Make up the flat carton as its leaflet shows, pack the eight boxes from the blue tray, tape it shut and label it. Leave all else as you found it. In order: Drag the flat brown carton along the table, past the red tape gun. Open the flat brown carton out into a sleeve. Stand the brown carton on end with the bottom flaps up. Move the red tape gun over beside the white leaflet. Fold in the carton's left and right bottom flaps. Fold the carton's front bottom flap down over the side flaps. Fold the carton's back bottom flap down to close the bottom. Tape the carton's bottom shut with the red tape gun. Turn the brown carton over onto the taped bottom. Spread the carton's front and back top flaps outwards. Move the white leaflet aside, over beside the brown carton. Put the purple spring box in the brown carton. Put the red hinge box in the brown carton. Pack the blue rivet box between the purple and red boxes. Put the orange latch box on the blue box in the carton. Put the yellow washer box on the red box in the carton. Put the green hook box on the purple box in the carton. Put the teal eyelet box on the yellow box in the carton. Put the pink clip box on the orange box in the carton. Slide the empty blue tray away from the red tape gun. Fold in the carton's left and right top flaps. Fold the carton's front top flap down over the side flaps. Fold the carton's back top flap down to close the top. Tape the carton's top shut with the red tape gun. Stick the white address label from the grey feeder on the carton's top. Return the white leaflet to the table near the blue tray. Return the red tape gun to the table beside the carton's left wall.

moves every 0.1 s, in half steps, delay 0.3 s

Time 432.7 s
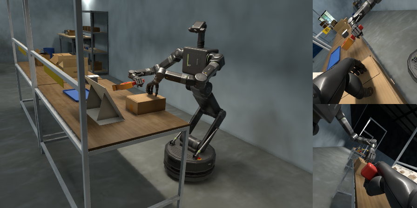C519 R476650819539576447524437426000t516559602i520536574m506534574r491528572l478540600e515622897 L503644746499600500555500417051t515486625i521421626m504420625r487419622l473417609e589604709

R477440461484520472500
R477440461486520473500 Li500498500
R477440461483520474500 Lm501500500
R478438460483520474500
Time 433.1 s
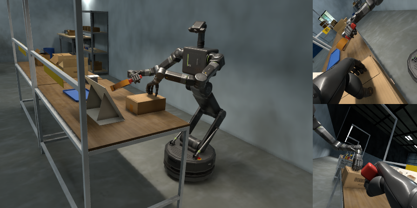C519 R471638811546560434498427432000t516559600i520535574m505534574r491528572l478537598e514624893 L503644746499600500555500417051t515486625i521421626m504420625r487419622l473417609e589604709

R480440461484520472500 Lt500501500
R480440461486520473500
R480440461486520473500e513524477 Li499498500
R480438461484520472500e513524474
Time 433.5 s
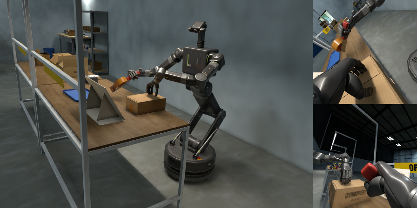C519 R466626803547542422473423442000t516559600i520535574m505534574r491528572l478537597e514627890 L503644746499600500555500417051t515486625i521420625m504420625r487419622l473417609e589604709

R480440461484520472500e512520479 Lt500501500
R481442459486520473500 Lm499500500
R481440459486520473500 Li500498500
R481440459484520472500
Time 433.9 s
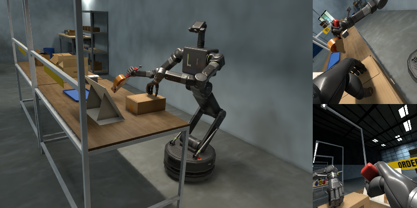C519 R461614795543523413449427456000t517559600i520535574m505534574r491528572l478537597e516631886 L503644746499600500555500417052t515486624i521420625m505420625r487419622l473417609e589604709

R483440461484520472500e505512478
R484440459484520472500e501510476
R482438458487520472500e494502482 Lt500502500
R480438451487520472500e478490485
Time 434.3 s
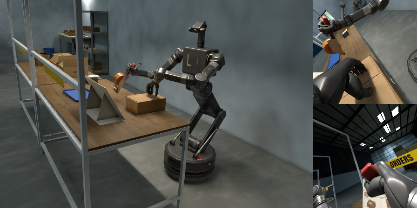C519 R456601787534504406429436471000t517559600i520535574m505534574r491528572l478537597e517633882 L503644746500600500555500417052t515486624i521420625m504420625r487419622l473417609e589604709

R478438441490520471500e460472489
R477442423494516472500e438450484
R475450406499512476500
R472460394503508480500
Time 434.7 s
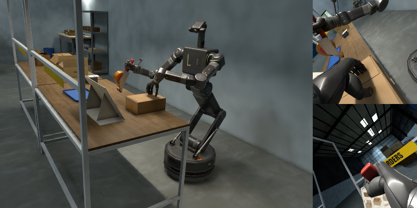C519 R452589778520488403413452488000t517559600i520535574m505534574r491528572l478537597e516634878 L503644746499600500555500417052t515487624i521420625m504420625r487419622l473417609e589604709

R470470390508504483500
R471474388513502487500e420390447 Li501498501m500500501
R473476386513502487500e427382437
R472474391512502489500e442384426 Lt499502501
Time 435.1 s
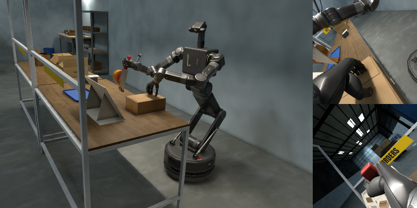C519 R446580759511484402406468494000t517559600i520535574m505534574r491528572l478537597e503623871 L503644746499600500555500417052t515487624i521420625m504420625r487419622l473417609e589604709

R474478388514500488500e460394412
R482478384513502490500
R498482384512502492500 Li501497500
R518492387509502495500 Lt498502500
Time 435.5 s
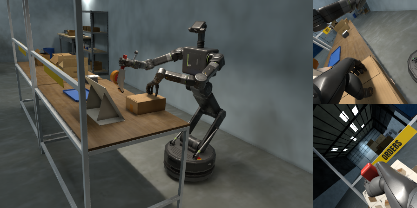C519 R440576736510489401403478493000t516559600i520535574m505534574r491528572l478537597e490603858 L502644746499600500555501417052t516487624i521420626m504420626r487419622l473417609e589605709

R537496389 Lm500499500
R552508396506500499500 Li500498500
R557518405503500500500
R552536429e532508434
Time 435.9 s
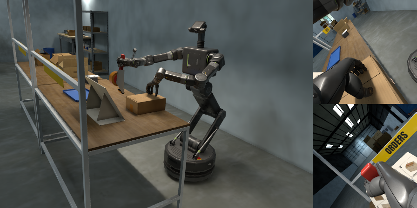C519 R441574714509494401402484492000t517559600i520535574m505534574r491528572l478537597e488590837 L502644746499600500555500417052t516486625i522419626m504420626r487419622l473417609e589604709

R541560458e528530461
R527576488e523548487
R519584505e522562502 Lt498504500i499500500
R512562507e518548504
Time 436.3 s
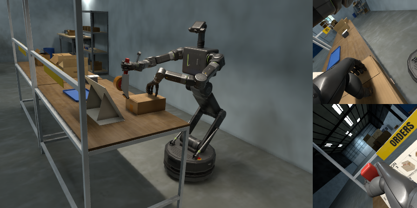C519 R451579696509495401401485492000t517559600i520535574m505534574r491528572l478537597e494591820 L503644745499600500555500417052t515486625i522418626m504419625r487419622l473417609e589604709

R508532503503500500500e510524503
Re503504500
R502496501 Lt498503499
Li500500499
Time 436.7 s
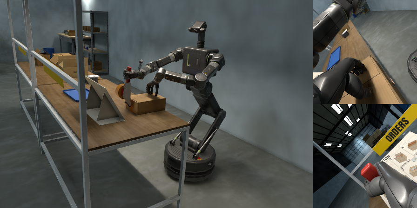C519 R454594696509495401401485492000t517559600i520535574m505534574r491528572l478537597e498601819 L503644746500600500555500417052t515486624i521419626m504420625r487419622l473417609e589604709

R503496502
R515496510
R528496517 Li500501500
R534498522 Lt498503501i500501501
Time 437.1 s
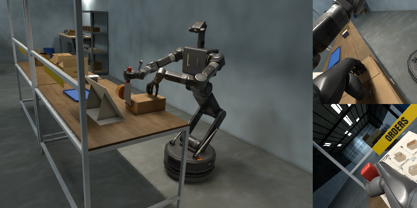C519 R455595696509495401401486492000t517559600i520535574m505534574r491528572l478537597e498602819 L503644746499600500555501417053t515487624i521419625m504420625r487419622l473417609e589605709

R535500523503500500500
R537502524t504520475
R537500521t504520474 Lt498502501
R529490515
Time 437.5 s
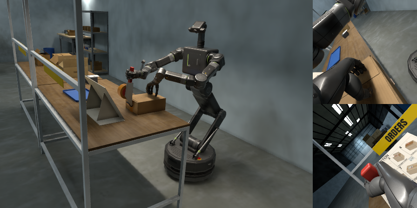C519 R459594700509495401402484492000t516559600i520535574m505534574r491528572l478537598e496603824 L503644746499600500555501417053t515487624i521420625m504420625r487419622l473417609e589605709

R520476511t504519474
R513462506t504519473
R506456499506502492500l500497498
R502460497505502494500
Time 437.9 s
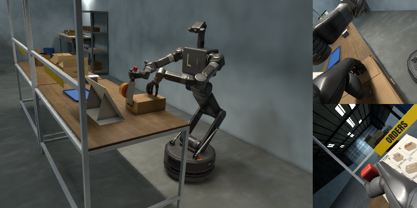C519 R465593704510494401402482491000t516559599i520534573m505533573r491529573l478539598e495605829 L503644746500600500555500417052t515487625i521420625m504420625r487419622l473417609e589604709

R504462498504502495500
R509468505503502500500 Lt498503500
R520476511500502503500
R529488521499502504500
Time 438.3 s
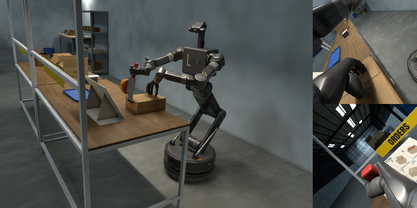C519 R465586704510493401402481492000t515558598i520534573m504533573r491529573l478537597e493600830 L503644746500600500555500417052t515487625i521420625m504420625r487419622l473417610e589604709

R540496524498500506500
R546500529496500505500
R548502530498502503500
R549506531498502503500
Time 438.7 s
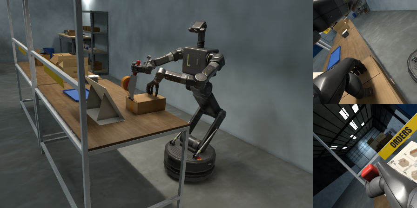C519 R470582707510491401403476492000t515558598i520534573m504533573r491529573l478536596e492600832 L503644746500600500555500417052t515487625i521420625m504420625r487419622l473417609e589604709

R548508530498500503500 L505510494t499503499m499499500
R548508530496500505500e501516524 L506490487
R544506528496500505500e503514522 L508468473i500501500
R531506519e503512512 L513464444t500499500
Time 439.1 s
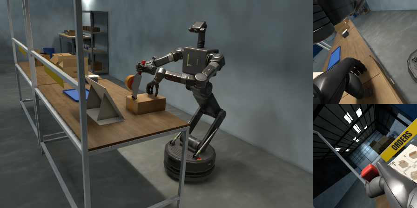C519 R479581713510489401405470494000t515558598i520534573m504533573r491529572l478536596e492603837 L503644746499600500555500417052t515487625i521420625m504420625r487419622l473417609e589604709

R515504510498500499500e503508505 L516476418t501498501m501501500
Re502504501 L520492398
L518494400
L518504407
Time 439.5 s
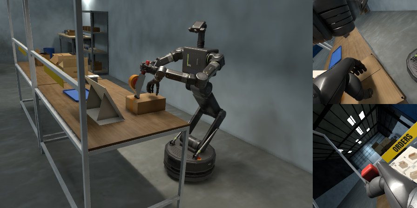C519 R486582717511487401406467494000t515558598i520534573m504533573r491529572l478536596e492606841 L504640738500600500555500417054t514489624i521420625m503419625r487419622l473417609e590602707

L515512420t500499500i500499500
L510528452
R503504502 L505540481
R526510518495500503500 L501530498
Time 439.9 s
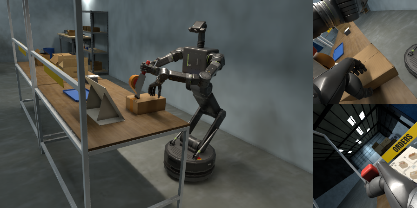C519 R487582717511487401406466494000t515558598i520534573m504533573r491529572l478535596e492606841 L507640719500600500555500417052t515487625i521420625m504420625r487419622l473417610e594600703

R551516535491500508500
R564522545488500511500 L502512501
R566524545489500514500e516536525 Lm500499500
R568524543489500514500e514534524
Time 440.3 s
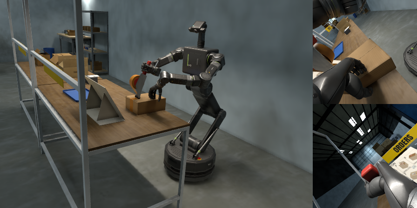C519 R490582720511486402407464495000t515558598i520534573m504533573r491529572l478536596e493607842 L508644714499600501555501417051t515487625i521420625m504421625r487419622l473417610e594601703

R568524543488500511500e515532522 Lm500498501
R566524545488498511500e518534522
R566526545488498511500e519532521
R566528545488500511500e521532519 Li500498501
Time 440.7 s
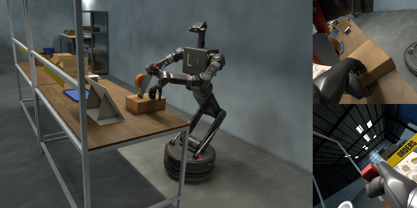C519 R504585729513479403412452498000t515558598i520534573m504533573r491529572l478536596e495613847 L508645714499600501555502417051t515487625i521421625m504421625r487419622l473417610e594601703

R566530542490500513500e520530516 Lm499498501
R566534542490498513500e522530517 Lm499497501
R563538542489498514500e522528515
R563540543487498513500e521528512 Li500497500
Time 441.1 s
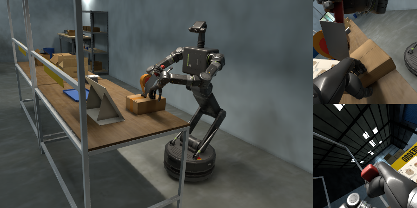C519 R517589738516473405419442503000t515558598i520534573m504533573r491529572l478536596e498619851 L508644714499600501555502417051t515487625i521421625m504420625r487419622l473417610e594601703

R562544541489500514500e523528510
R563546540489500514500e524526509
R560546537489498514500e523524506 Li500497500
R560546537490498513500e525526504 Lm500498501
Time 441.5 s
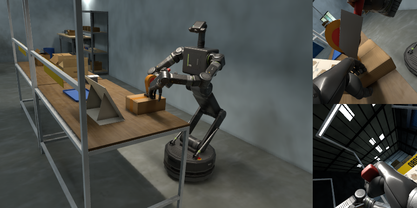C519 R530595747521467408427432508000t515558598i520534573m504533573r491529573l478536596e502624855 L508644714499600501555502417052t515487625i521421625m504420625r487419622l473417610e594601703

R557544538491498511500e523526503
R537530524493498505500e517518501
R515516510e513510500
Re507506501 Li500496501
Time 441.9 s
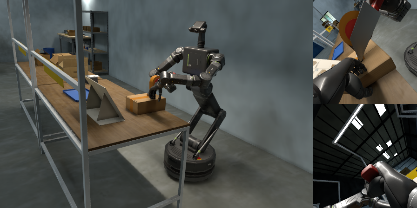C519 R543603755526462411438423515000t515558598i520534573m504533573r491529573l478536597e505628856 L508644714499600501555502417052t515487625i521420625m504420625r487419622l473417610e594601703

hold
hold
R523522513500500500500
R544538528494500508500 Li500496500
R554550535490500513500
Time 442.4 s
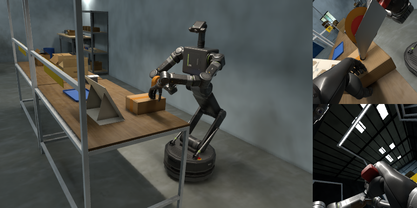C519 R546606757528460413441421517000t515558598i520534573m504533573r491529573l478536597e507630856 L508644714499600501555502417052t515487625i521420626m504420625r487419622l473417610e594601703

R552554534489500514500e523520493
R549556531489498517500
R546558529489498517500
R542558528488500516500 Lm501498501
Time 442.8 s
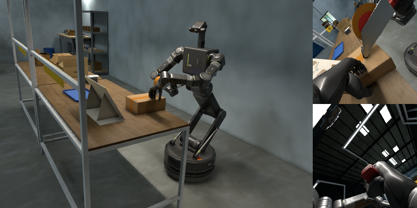C519 R553611762531458415447418522000t515558598i520534573m504533573r491529573l478536597e510632857 L508644714499600501555502417052t515487625i521420626m504419625r487419622l473417610e594601703

R542556528489500514500
R542556528489498514500 Li499496500
R542554528488498516500
R542550528489500514500e524518486
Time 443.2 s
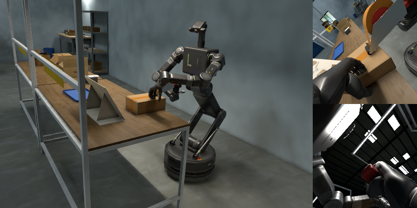C519 R563622768538455419461413530000t515558598i520534573m504533573r491529573l478536597e513635854 L508644714499600501555502417052t515487625i521420625m504419625r487419622l473417610e594601703

R540542527490500513500
R534528525493500509500
R528512520495500506500
R525504517496500505500 Li500498500m500498501
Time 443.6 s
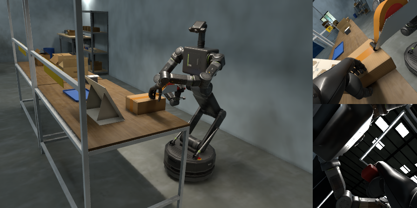C519 R572633774545453424474412539000t515558598i520534573m504533573r491529573l478536597e518639852 L508644714498600501555502417053t515487625i521419625m504419625r487419622l473417610e594601703

R523500516498498506500l501498498
R517498511498498506500l501498497
R506498505l501498497
R502498501498500503500
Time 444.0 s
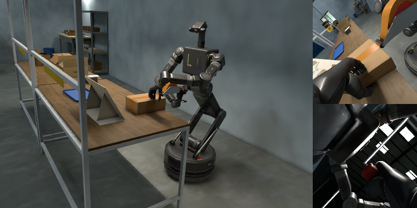C519 R578637778548452426480412544000t515559597i520534573m504534573r491528572l478535596e520641852 L508644714498600501555502417053t515487625i521419625m504420625r487419622l473417610e594601703

Rl502499498
R498498499498500506500 Lm499498501
R498498499 Li501499501
Rl501499499
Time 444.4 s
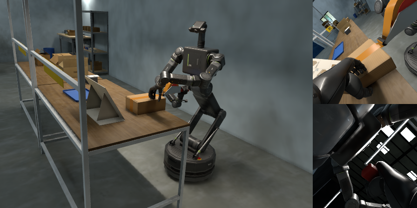C519 R580637780549452427480413544000t515559597i520534573m504534573r491528572l478533593e521641852 L508644714498600501555502417052t515487625i521419625m504420625r487419622l473417610e594601703

R496502502l501499498
R491510505l501498497 Li501499500
R488518506l502498497
R492518501l502498496
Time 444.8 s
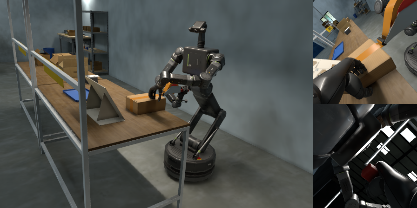C519 R580637779550452428481413545000t515559598i520534573m504534573r491528572l479532592e521641852 L508644714498600501555502417052t515487625i521419626m504420625r487419622l473417610e594601703

R492514497
R492506494
R489500491 Li501499500
R487498490
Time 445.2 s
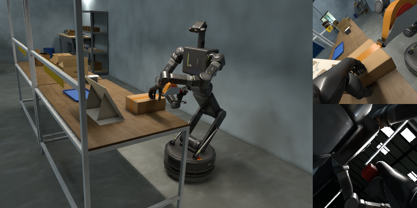C519 R578641780550452428481413545000t515559598i520534573m504534573r491528572l479530588e521641852 L508644714498600501555502417052t515487625i521419625m504420625r487419622l473417610e594601703

R487498490 Li501500500
hold
hold
Lm501498501
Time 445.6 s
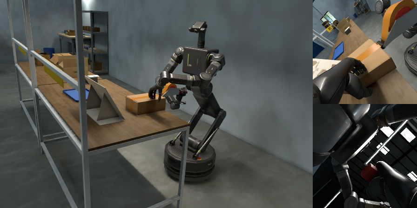C519 R577642779549452427481413545000t515559598i520534573m504533573r491528572l480529586e522642851 L508644714498600501555502417052t515487625i521419625m504420625r487419622l473417610e594601703

Li500501500
Lm502499501
R492508497e497498488
R492518497e502500484
R492526494e509504482
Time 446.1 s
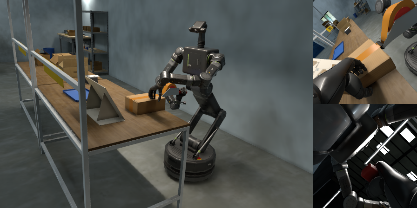C519 R577642779549452427481413545000t515559598i520534573m504533573r491528572l480529586e522642851 L508644714498600501556502417053t515487625i521419625m503419625r487419622l473417610e594601703

R492528494e511508480
R497528498e512508484
R502524504e510506490
R515512520e506504505 Li500501501
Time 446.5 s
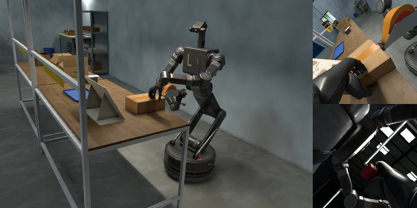C519 R576646779549452427481413545000t515559598i520534573m504533573r491528572l480529586e523642850 L508644714498600501556501417053t515487625i521419625m504419625r487419622l473417610e594601703

R530500536e499502520
R526486554e486496537
R508476567e472488552 Li499502500
R488468577e460478563 Lm500499500
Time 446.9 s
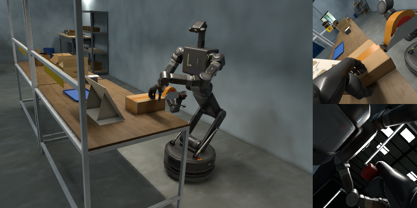C519 R578650781549452427481413545000t515559598i520534573m504533573r491528572l480529586e526644849 L508644714498600501555502417052t515487625i522419626m505420625r487419622l473417610e594601703

R474464581e454468568
R464464581499500507500e453460570
R456466578502500507500e453454572
R445476563513500513500e450442573 Li500501500
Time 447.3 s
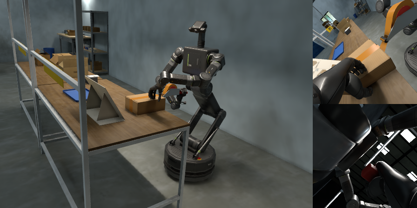C519 R579646795549452427481413545000t515559598i520534573m504533573r491528572l480529586e522642859 L508644714498600501555502417052t515487625i521420626m505420625r487419622l473417610e594601703

R432488548524502519500e447430570 Lm499499501
R424498529528502522500e451424566
R425504520531502522500e460426557
R425506514533504523500e465426554
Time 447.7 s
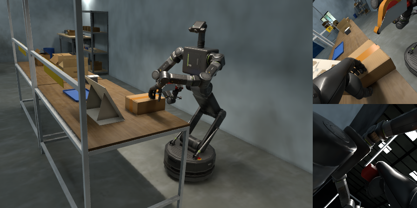C519 R569641809551459424485409539000t515559598i520534573m504533573r491528572l480529586e513633874 L508644715499600501555502417052t515487625i521420625m504419625r487419622l473417610e594601703

R426506513533504523500e472426552
R426506513533504523500e479426549
R429504513533504523500e486428547 Li501500500
R429506513533504523500e490430545
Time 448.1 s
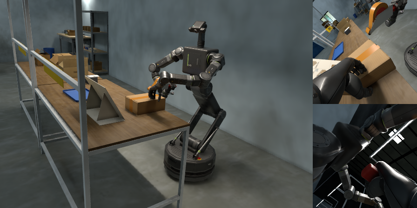C519 R554643813553484417499402518000t515559598i520534573m504533573r491528572l480529586e504618887 L508644715499600501555502417051t515487625i520421625m504420625r487419622l473417610e594601703

R429506513533504523500e495434542
R429504513534504525500 Li501499500
R429504513533504526500 Lm499498500
R429506513531504525500
